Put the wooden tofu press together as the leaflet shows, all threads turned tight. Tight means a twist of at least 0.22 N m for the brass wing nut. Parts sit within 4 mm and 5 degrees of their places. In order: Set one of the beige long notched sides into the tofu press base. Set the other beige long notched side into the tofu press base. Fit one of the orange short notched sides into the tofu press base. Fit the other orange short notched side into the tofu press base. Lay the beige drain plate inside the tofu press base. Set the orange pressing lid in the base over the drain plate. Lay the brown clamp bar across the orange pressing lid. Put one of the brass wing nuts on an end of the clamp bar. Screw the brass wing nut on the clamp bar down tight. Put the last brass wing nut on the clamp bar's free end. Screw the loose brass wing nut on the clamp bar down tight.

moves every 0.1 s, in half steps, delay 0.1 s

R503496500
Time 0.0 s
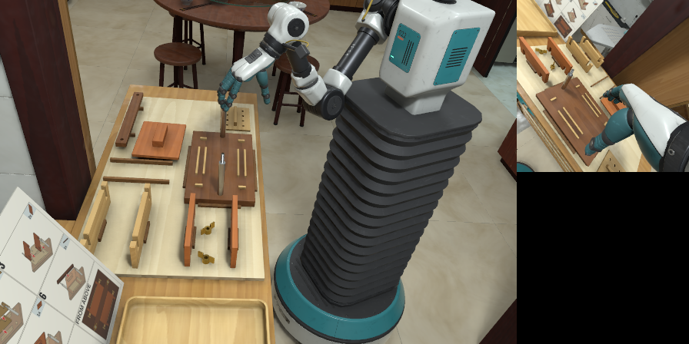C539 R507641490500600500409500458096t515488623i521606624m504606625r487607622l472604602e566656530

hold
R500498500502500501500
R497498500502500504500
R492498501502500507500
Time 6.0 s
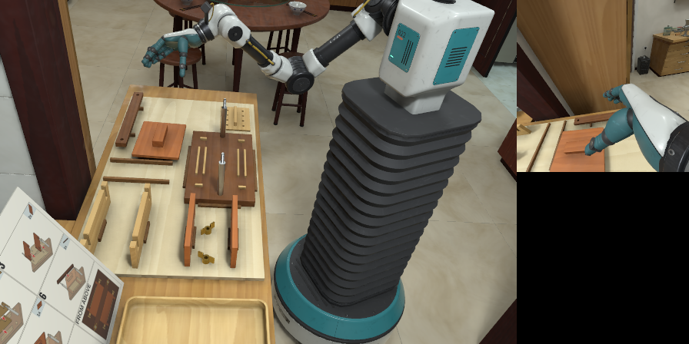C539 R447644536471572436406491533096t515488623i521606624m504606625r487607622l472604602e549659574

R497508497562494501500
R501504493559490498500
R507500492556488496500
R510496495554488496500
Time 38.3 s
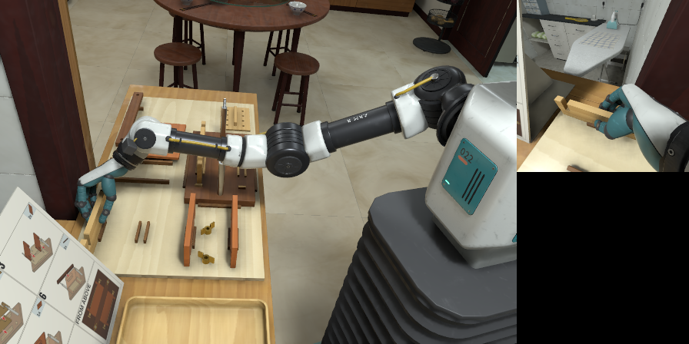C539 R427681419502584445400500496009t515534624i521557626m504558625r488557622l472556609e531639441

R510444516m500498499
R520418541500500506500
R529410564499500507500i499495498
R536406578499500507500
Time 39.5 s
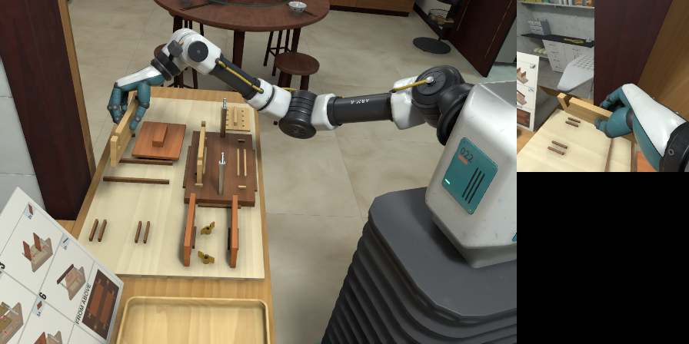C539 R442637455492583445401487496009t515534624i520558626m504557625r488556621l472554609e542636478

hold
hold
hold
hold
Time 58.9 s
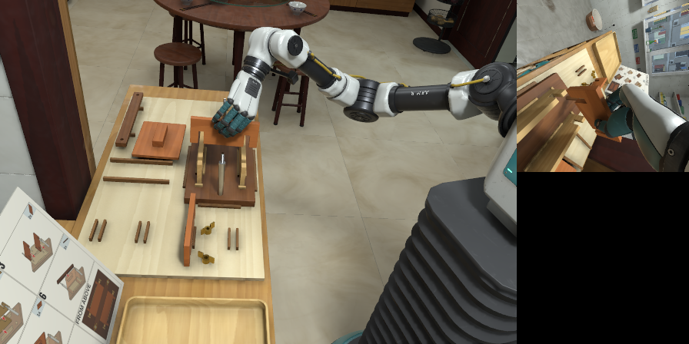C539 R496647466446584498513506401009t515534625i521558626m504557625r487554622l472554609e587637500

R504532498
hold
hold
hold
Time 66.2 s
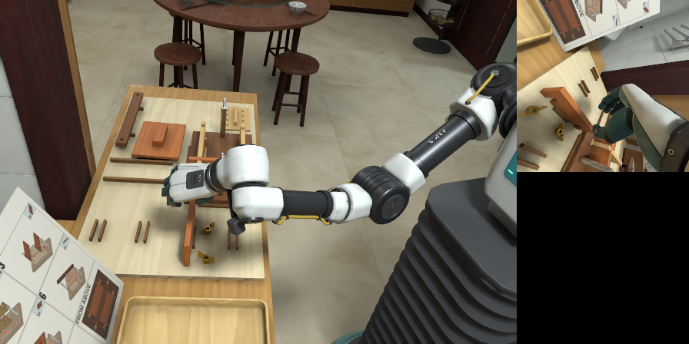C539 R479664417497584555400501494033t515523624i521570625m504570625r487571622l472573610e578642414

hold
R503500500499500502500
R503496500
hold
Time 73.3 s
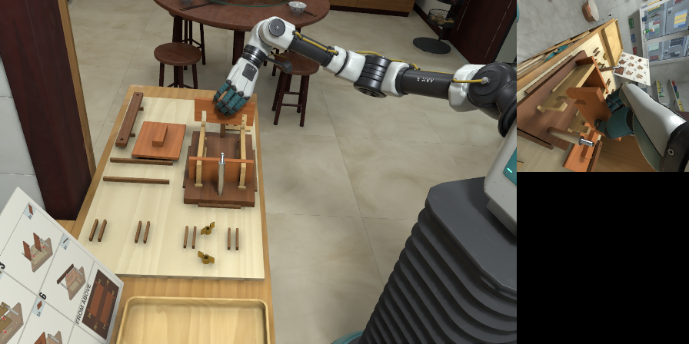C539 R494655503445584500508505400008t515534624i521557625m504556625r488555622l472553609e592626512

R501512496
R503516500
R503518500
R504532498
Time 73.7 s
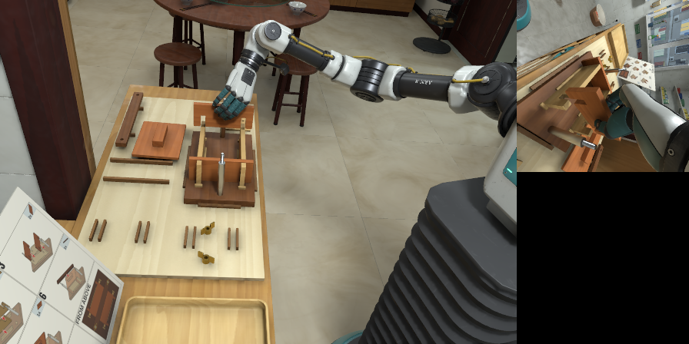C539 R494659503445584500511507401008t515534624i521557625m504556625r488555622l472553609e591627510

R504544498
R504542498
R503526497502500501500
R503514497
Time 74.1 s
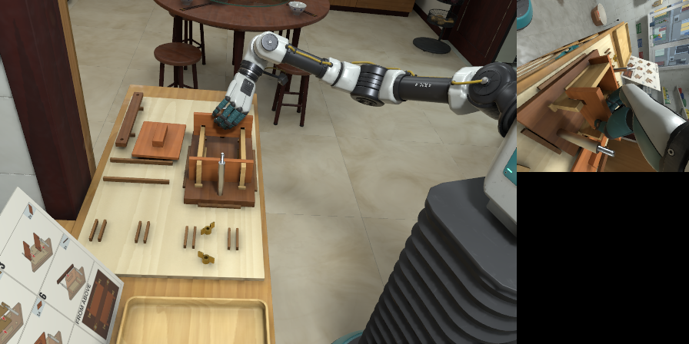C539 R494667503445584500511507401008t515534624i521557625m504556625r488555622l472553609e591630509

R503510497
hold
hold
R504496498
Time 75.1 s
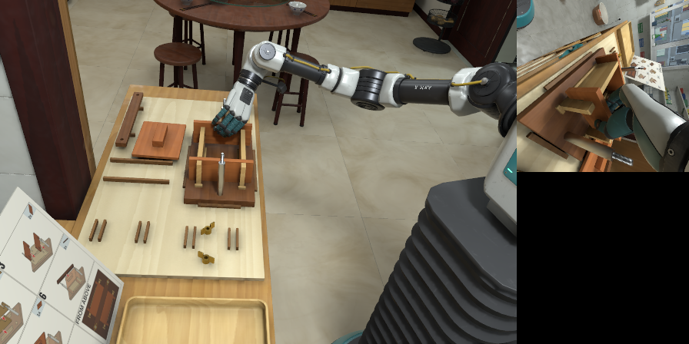C539 R494674503445583500511507401008t515533624i521557625m504556625r488555622l472553609e592633508

R504510498
hold
hold
Rt499505499i500496499m501499500
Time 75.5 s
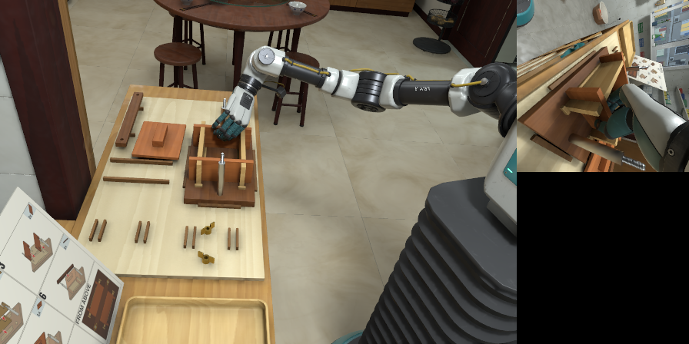C539 R494676503444583500511507401009t515533624i521557625m504556625r488555622l472553609e592634508

Rt500502500i500499500m500499500
Rt500499500i500501500m500501500r500501500l500501500
Rt500497500i500503500m499503500r500504500l500504500
Rt500495500i500505500m500505500r500506500l500505500
hold
Rt500499500i500504500m500505500r500507500l500508500
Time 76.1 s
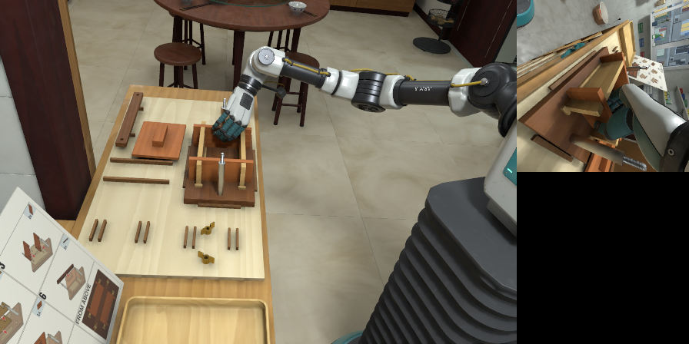C539 R494676503445583500511507401018t515528624i521562625m504561625r488560622l472557609e592634508

Rl500508500
Rm500503500l500508500
hold
R501492498
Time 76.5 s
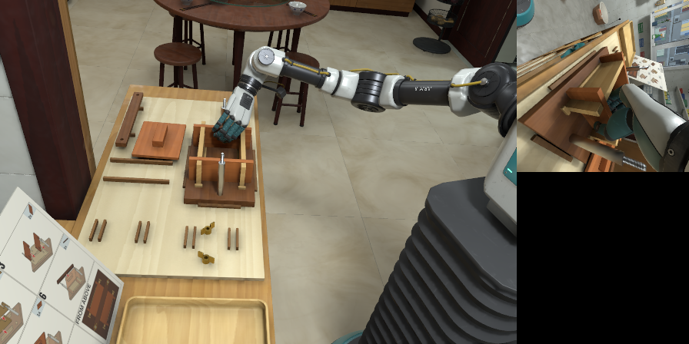C539 R494676503445583500511507401020t515529624i521564625m504564625r488565622l472566609e592634508

R503470500
R504442498t500495500i500506500m500505500r500505500l500505500
R504410498
R504390498500502500500
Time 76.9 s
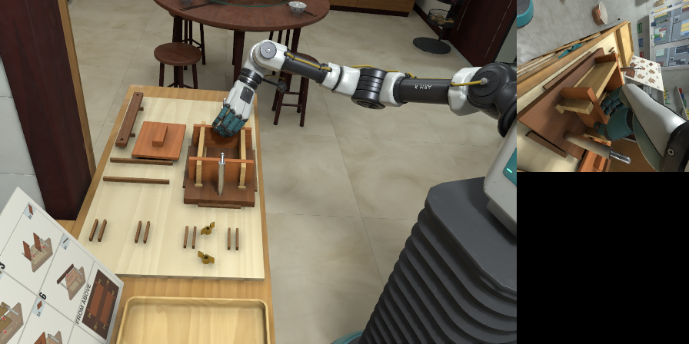C539 R494667503445583500511507401027t515526624i521568625m504568625r488569622l472570609e592630510

R503380505498508499500
R504386514495516496500
R506416524491526492500
R508450531489534491500
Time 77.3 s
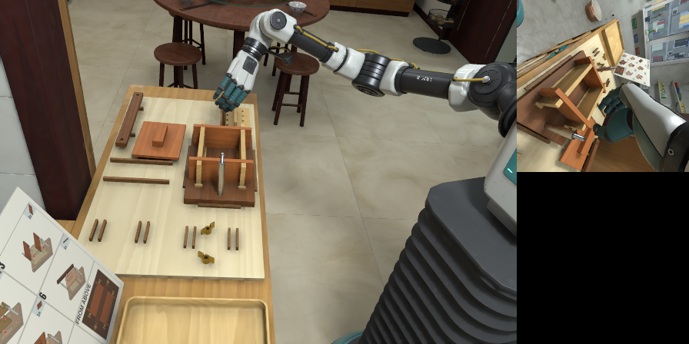C539 R494646506447585503501504400030t515524624i521570625m504569625r488570622l472572609e592622513

R507482535489538488500
R507494535488538490500
R505500534488538490500
R507500535488538490500
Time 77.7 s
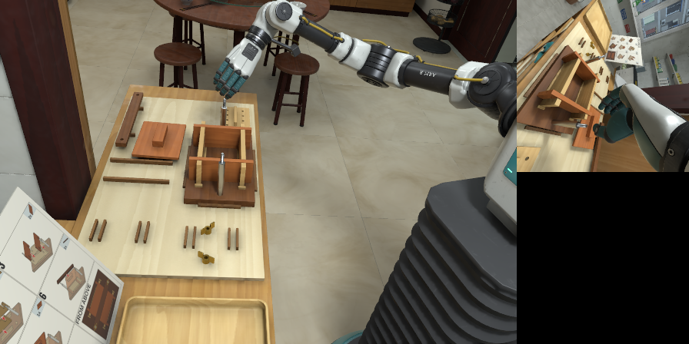C539 R495645514455589508475497403030t515524624i521570625m504569625r488570622l472572609e596617518

R507500535488538490500
R507500535489538491500
R507500535491540489500
R507500535491538489500
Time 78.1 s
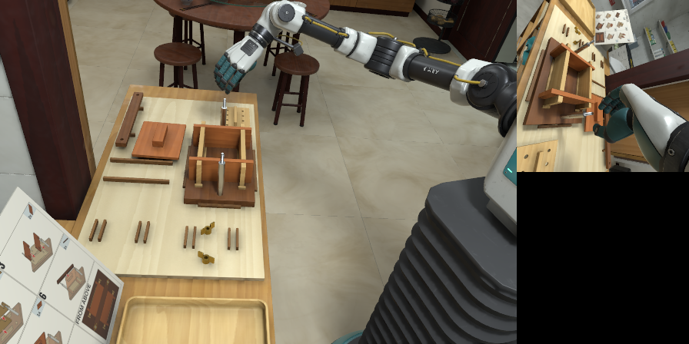C539 R496646521465593512450492414030t515524624i521570625m504569625r488570622l472572609e600613521

R507500535488538490500
R506500536488538490500
R507500535488538490500
R507500535491538489500
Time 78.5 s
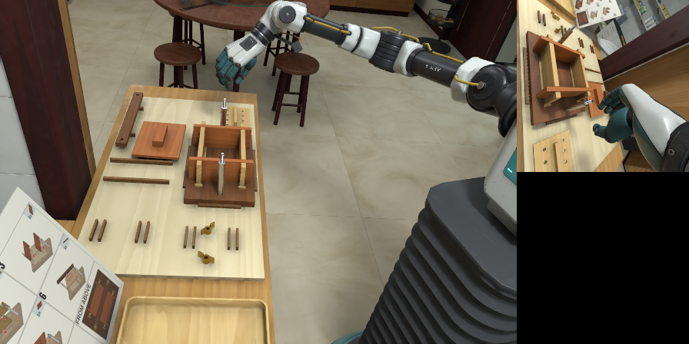C539 R497646528474596512432490428030t515524624i521570625m504569625r488570622l472572609e602611523

R507500535491538489500
R507500535489538491500
R506502536488540490500
R507500538489538488500
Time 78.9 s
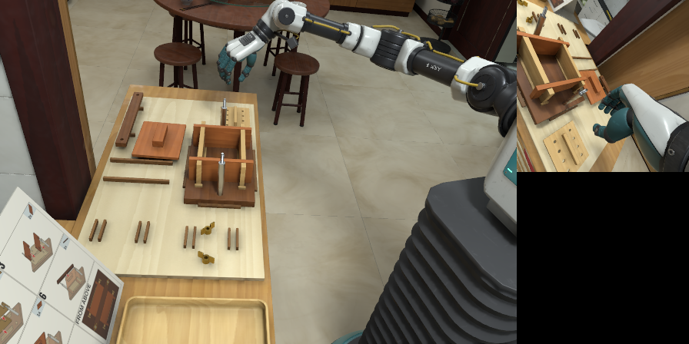C539 R498647535483598510415491449030t515524624i521570625m504569625r488570622l472572609e603610523

R507502535489538488500
R507502535491538489500
R507510535491540489500
R508520533489538491500
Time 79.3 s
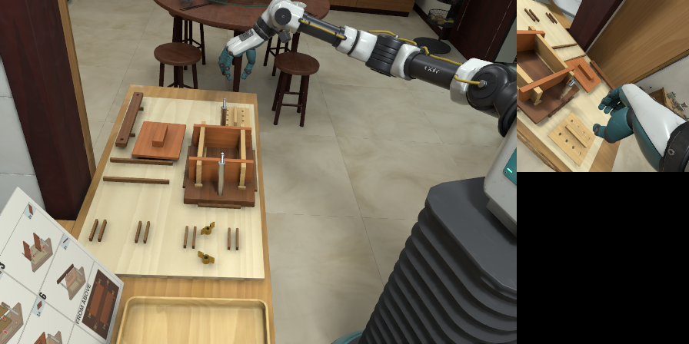C539 R499649544494600505403496477030t515524624i521570625m504569625r488570622l472572609e599614521

R508554531491532492500
R506586524492524493500
R505608512497514495500
R504608501
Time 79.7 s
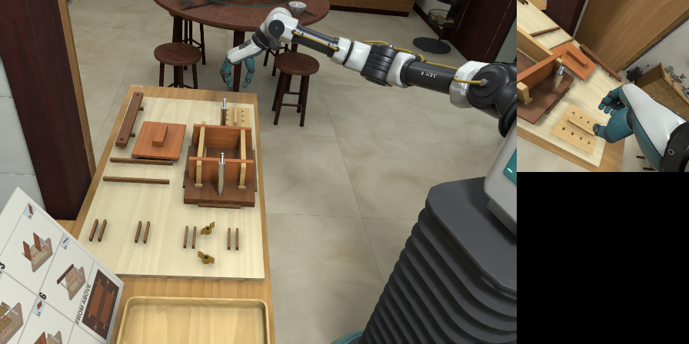C539 R500664549500600499400500494030t515524624i521570625m504569625r488570622l472572609e596621517

R504590495
R504568495
R504534495
hold
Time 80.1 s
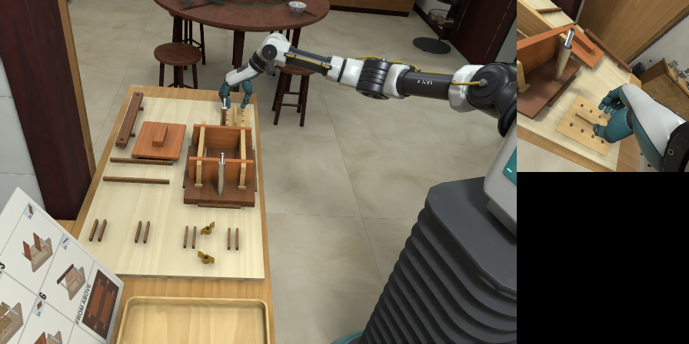C539 R500679549500600499400500494030t515524624i521570625m504569625r488570622l472572609e595628513

R504496498
hold
hold
hold
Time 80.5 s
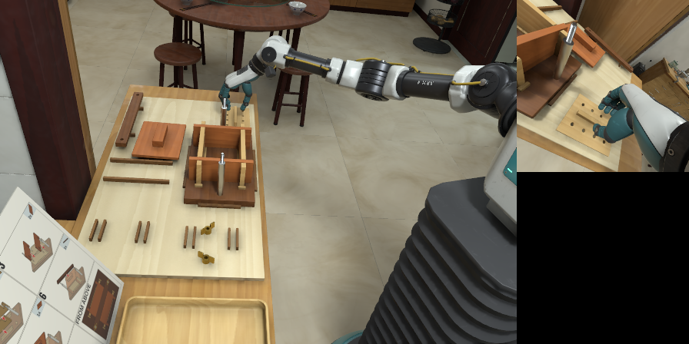C539 R500679549500600500400500494030t515524624i521570625m504569625r488570622l472572609e595628513

hold
hold
R504494495
hold
R505494497
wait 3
R505514497502502501500
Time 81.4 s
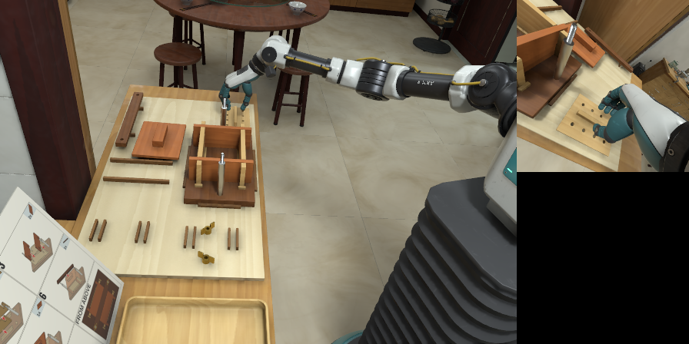C539 R500679549500600500400500494030t515524624i521570625m504569625r488570622l472572609e595628513

R507532498t500505500i500495500m500495500r500495500l500495500
R507544498
R504534498t500505500i500495500m500495500r500495500l500495500
R504520495t501503499m500499499
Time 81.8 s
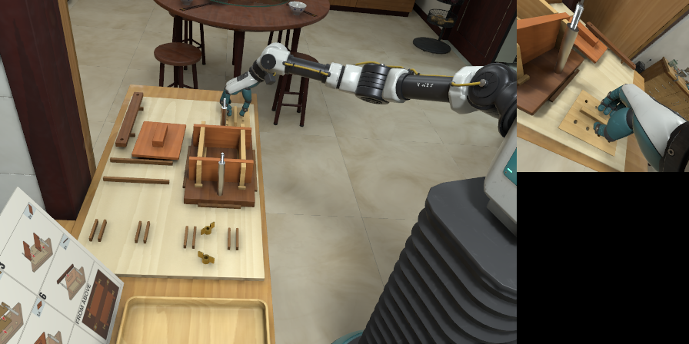C539 R501686549500600500400500495021t515529624i521565625m504565625r488565622l472567609e594630511

Rt501507498i500497499m500498499
R505496497t500501500i500499500m500499500
Rt500503499i500497499m500498500r500494500l500495500
Rt500502500
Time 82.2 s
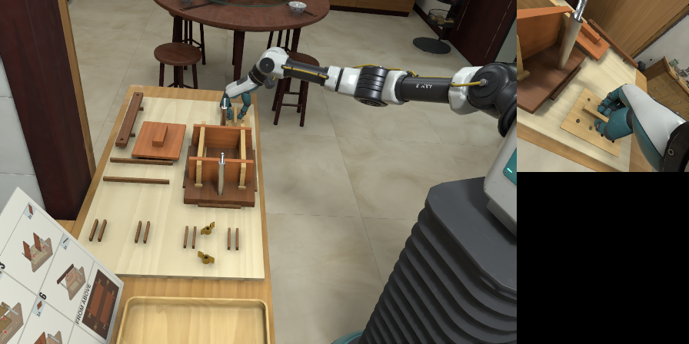C539 R501687549500600500400500495016t515532624i521563625m504563625r488563622l472565609e594631511

Rt500501501i500496500m500496500l500497500
Rr500494500l500496500
Rt500501501m500496501r500495500l500496500
Rt500504500i500496500m500496500r500499500
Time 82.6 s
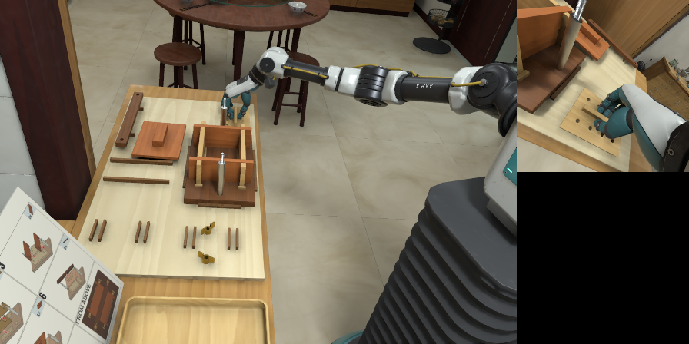C539 R501687549500600500400500495011t515533624i521559625m504559625r488556622l472559609e594631511

Rt500503500m500495500l500496500
Rt499500500i500496500m500495500l500496500
Rt500503499i501500500m501500500r500499499
Rt500508498i500498499m501499499
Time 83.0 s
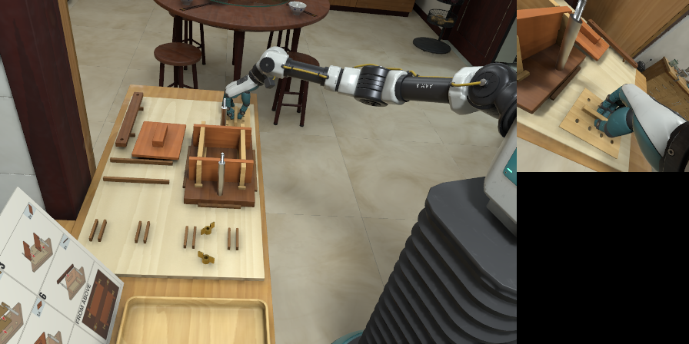C539 R501687549500600500400500495008t515533625i521557626m504556626r488557622l472555609e594631511

R505492497t501510497i500498499
R504470495i500496499m500498499l500499500
R503442497m500497499
R505410497i500495498
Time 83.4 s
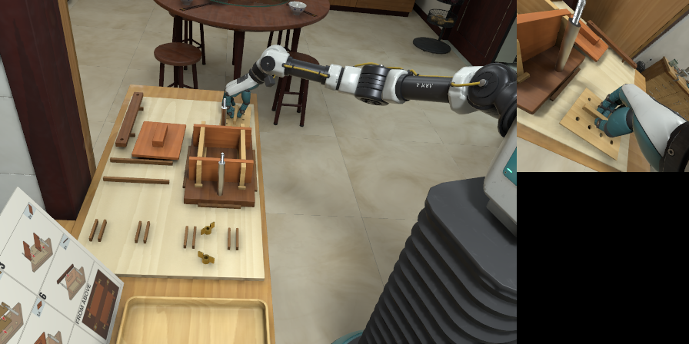C539 R501683549500600500400500495006t516536624i521558626m504557626r488556621l472554609e595629513

R507390498t500506498
R505380497
R504380493
R503382479
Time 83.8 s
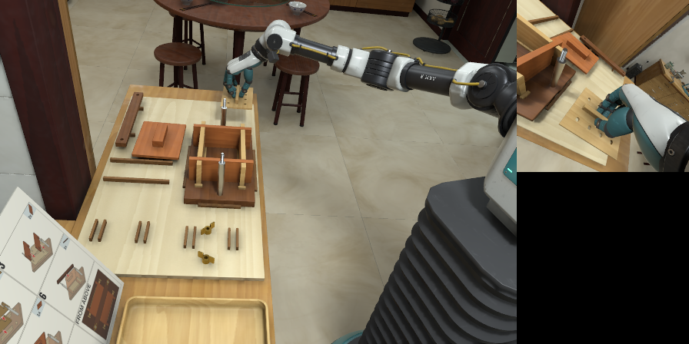C539 R501662549500600501400500495006t516536624i521557625m504556626r488556621l473553609e598620518

R501388462
R496412434503500500500
R494440408503498500500
R492470390503498500500
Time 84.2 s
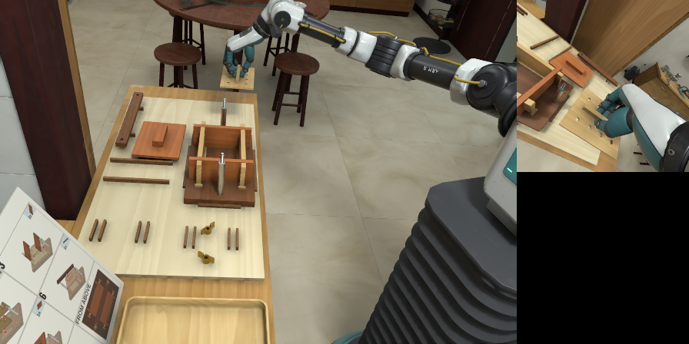C539 R500644538500600502400500495006t516536624i521557625m504556626r488556621l473553609e601613521

R490488383503498500500
R489498380504498501500
R488500382504498501500
R488500382504498501500
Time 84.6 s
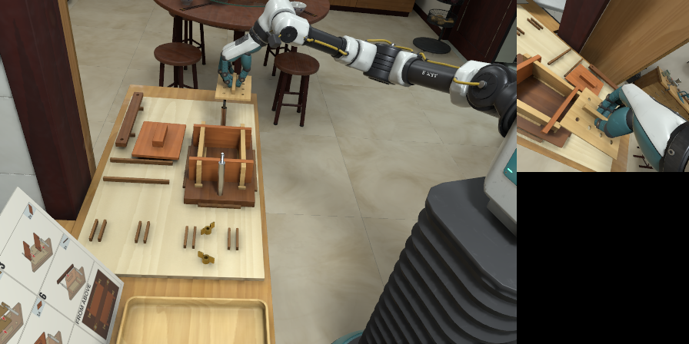C539 R497643515499600505400500494006t516536624i521557625m504556626r488556621l473553609e598622517

R488500382503496500500
R487504383504496498500
R489510387504498498500
R491522406503498500500
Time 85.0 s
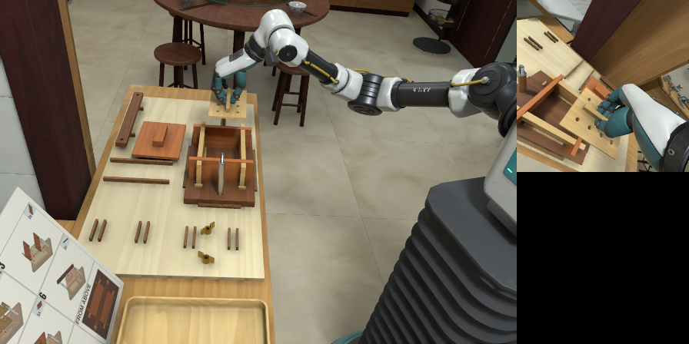C539 R494645493500600507400500492006t516536624i521557625m504556626r488556621l473553609e586638500

R494534427503498500500
R498550459
R501560480
R502560494
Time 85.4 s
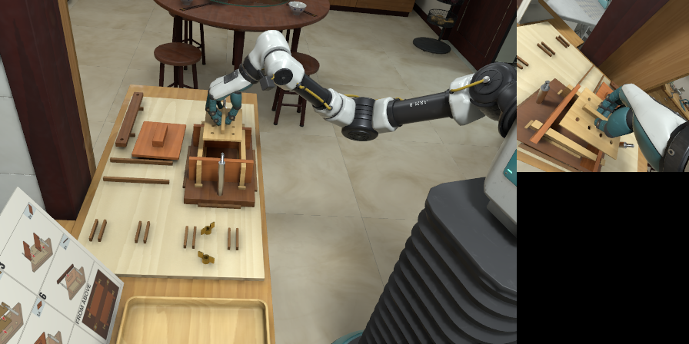C539 R493654483500600509400500491006t516536624i521557625m504556626r488556621l473553609e585647490

R501552498
R501530498
hold
hold
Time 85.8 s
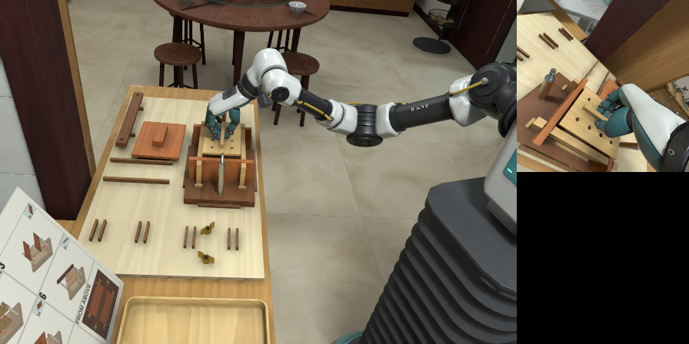C539 R493662483500600509400501491006t516536624i521557625m504556626r488556621l473553609e588650489

R504494498502500501500
hold
Rt501507498m500497498
R503496500496498502500
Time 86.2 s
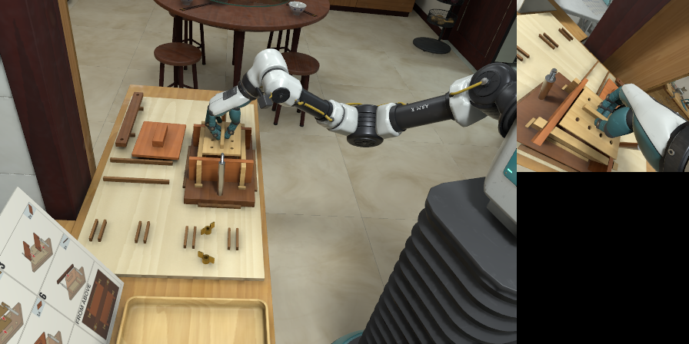C539 R493662483499600509400500491006t516536624i521557625m504556626r488556621l473553609e588650489

R504496501490498505500
R506500502489498504500
R504506501493498502500
R503512497
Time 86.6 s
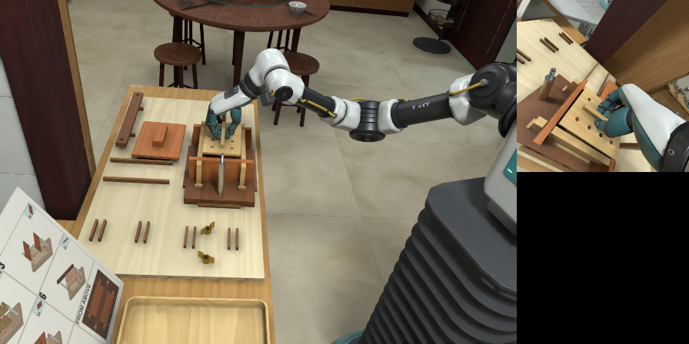C539 R493662483497600504401498490006t516536624i521557625m504556625r488556621l473553609e591648494

R503514497
R503524497
R501538498
R503552500
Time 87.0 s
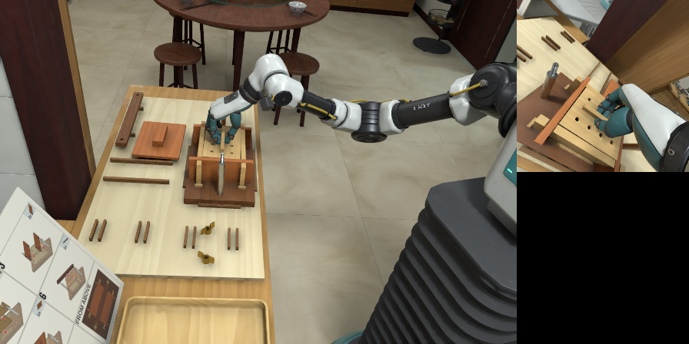C539 R493666483497600503401498490006t516536624i521557625m504556625r488556621l473553609e592649494

R503558500
R503552500
R501540498
R501520498
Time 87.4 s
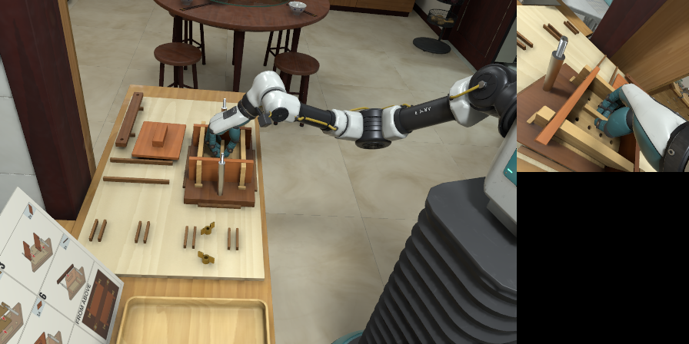C539 R493678483497600503401498490006t516536624i521557625m504556625r488556621l473553609e595654492

R503508497
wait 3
Rt500505499i499497499m500498499
Rt500502500i500499500m500499500
Rt500499500i500501500m500501500r500501500l500501500
Rt500497500i501503500m500503500r500504500l500504500
Rt500495500i500505500m500505500r500505500l500505500
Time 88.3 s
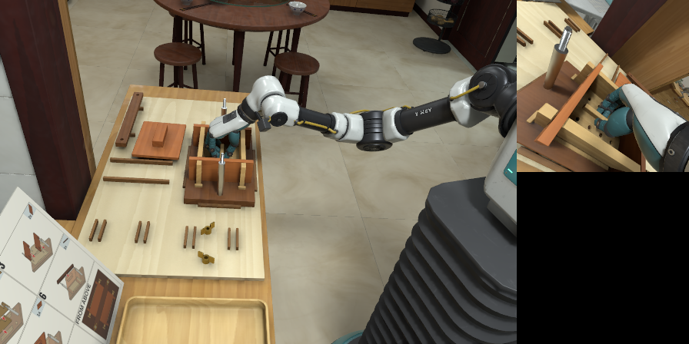C539 R493680483497600503401498490008t516535624i521558625m504557625r488557621l473554609e595654491

Ri500504500m500504500
Ri500502500
Rt500496500
R503494500
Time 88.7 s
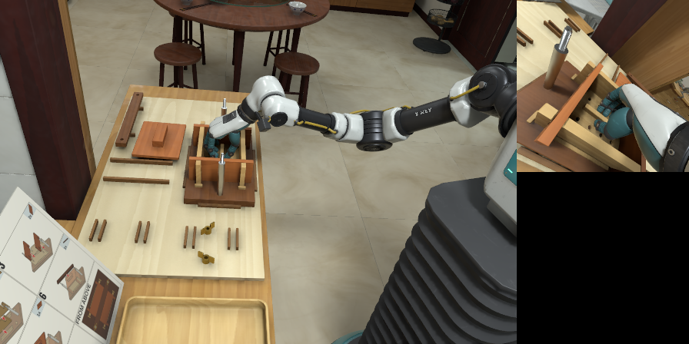C539 R493680483497600503401498490015t516532624i521562625m504561625r488561621l473558609e595654491

R503472500t501496500
R501442498t500492500i500506500m500507500r500507500l500509500
R500410497t500486500i500516500m500516500r500517500l499518501
R503396497m500515500l499516501
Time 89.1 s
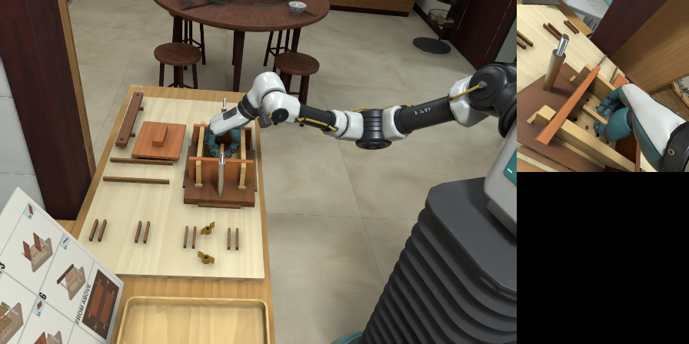C539 R493673483497600503401498490024t516526624i522565625m504565625r488565621l472563609e593651493

R503402497t499492500m500510500r500511500l500513500
R501424498l501507499
R503458500
R503480500
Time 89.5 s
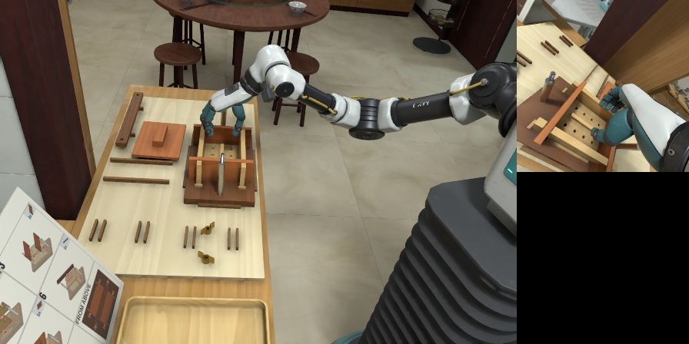C539 R493657483497600503401498490048t515516624i522578625m504578625r488579621l472580609e589646495

Rl500501500
hold
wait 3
R501498498
hold
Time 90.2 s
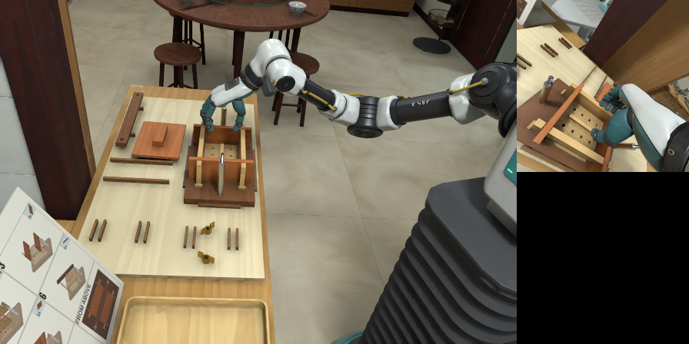C539 R493656483497600503401498490048t515515624i522578625m504578625r488579621l473581609e589646495

hold
R501496498
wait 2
B503497500
B510488500
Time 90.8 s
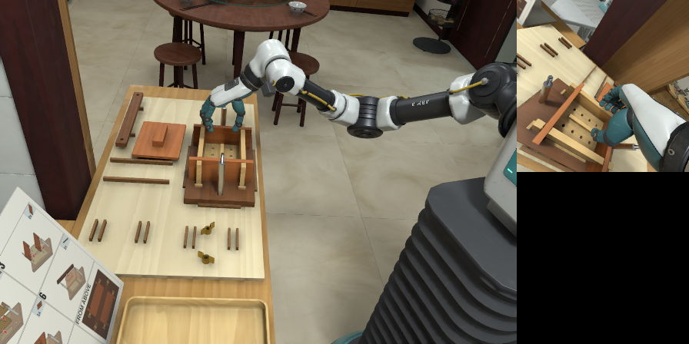C539 R493656483497600503401498490048t515515624i522578625m504578625r488579621l473581609e588646495

B519475500
B528464500
B534457500
B535456500
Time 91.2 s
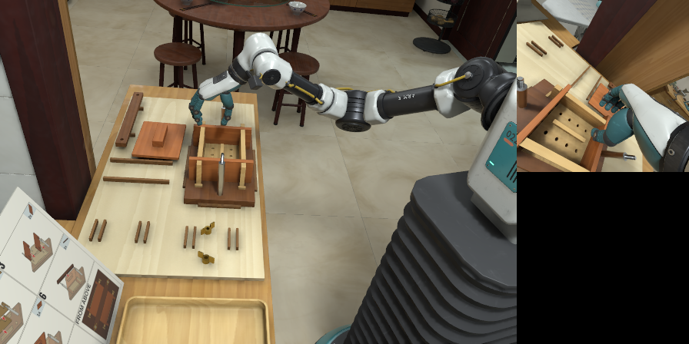C539 R483656491497600504401497490048t515515624i522578625m504578625r488579621l473581609e580646501

B531460500
R508490491 B525469500
B515481500
hold
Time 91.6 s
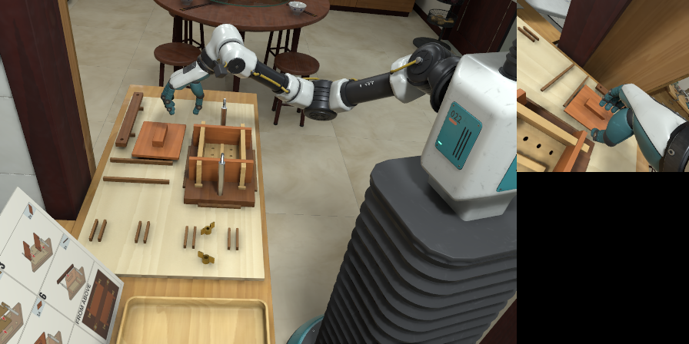C539 R464657503498600503401498490048t515515624i522578625m504578625r488579621l473581609e561646514

hold
hold
hold
hold
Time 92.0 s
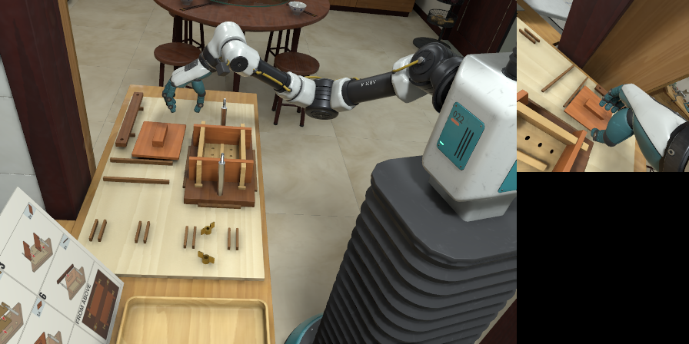C539 R466656502497600504401497489048t515515624i522578625m504578625r488579621l473581609e561646513

hold
hold
hold
hold
